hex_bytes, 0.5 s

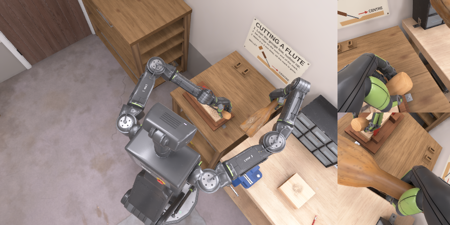R 543 1180 567, 23 91 -33, -56 40 73, 0, tips 14 46 120, 21 43 123, 4 45 124, -12 47 122, -27 47 108. L 299 1293 583, 25 89 -37, -80 -3 -60, 32, tips 11 -20 124, 21 -67 126, 6 -67 125, -12 -65 121, -27 -62 109. Base. Camera 2278, -2 91 42, 100 2 0

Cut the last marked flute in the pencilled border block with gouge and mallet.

800800800800800800FFF8008008008008008008008008008008008008008008007FE7FA7EF7B383083AD1E800800800800800800800800800800800800800800800800800800
